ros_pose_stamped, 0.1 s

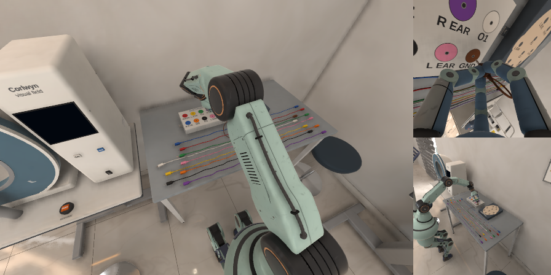R 606 -121 84, 2 -62 -78, -2 -78 62, 1, tips 0 -3 143, 10 3 146, -12 3 146. Base. Head -22 52. Camera 46 182 629, 57 -23 -79, -37 -93 0
pose: {position: {x: 0.6062, y: -0.1205, z: 0.0842}, orientation: {x: 0.944, y: -0.006, z: 0.011, w: 0.329}}
gripper: {position: 0.0014}
thumb: {thumb_x: 0.0000, thumb_y: -0.0032, thumb_z: 0.1433}
index: {index_x: 0.0104, index_y: 0.0032, index_z: 0.1464}
middle: {middle_x: -0.0116, middle_y: 0.0034, middle_z: 0.1461}
base: {forward: 0.0000, left: 0.0000, turn_left: 0.000}
head: {pan: -0.382, tilt: 0.908}

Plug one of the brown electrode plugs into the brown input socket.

pose: {position: {x: 0.6074, y: -0.1199, z: 0.0792}, orientation: {x: 0.946, y: -0.005, z: 0.008, w: 0.325}}
thumb: {thumb_x: 0.0000, thumb_y: -0.0002, thumb_z: 0.1413}
index: {index_x: -0.0136, index_y: -0.0018, index_z: 0.1323}
middle: {middle_x: 0.0114, middle_y: -0.0026, middle_z: 0.1321}
base: {forward: 0.0000, left: -0.0002, turn_left: 0.000}
